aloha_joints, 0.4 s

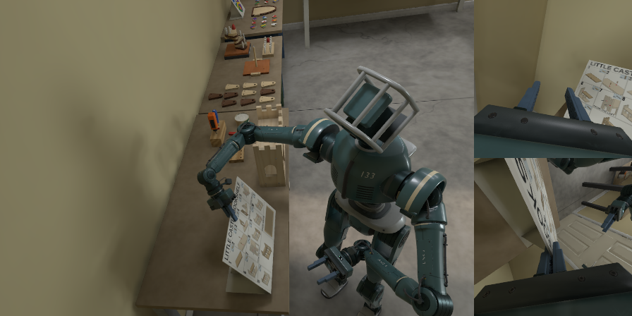R joints 77 66 -77 87 121 -79 -20, 480 -291 288, -1 62 -78, -60 63 50, 3. L joints 61 37 -122 127 -54 -93 110, 405 80 235, 97 -25 6, -25 -97 0, 50. Torso joints 496. Base. Camera 828 466 1386, -36 -64 -68, -77 62 -17
[1.072, 0.643, -2.132, 2.218, -0.936, -1.628, 1.913, 0.45, 1.352, 1.149, -1.336, 1.510, 2.119, -1.385, -0.344, 0.03, 0.496, 0.000, 0.000, 0.000]

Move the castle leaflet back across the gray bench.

[1.070, 0.643, -2.134, 2.216, -0.940, -1.628, 1.915, 0.45, 1.390, 0.997, -1.330, 1.041, 2.112, -1.593, -0.628, 0.00, 0.497, 0.000, 0.000, 0.000]
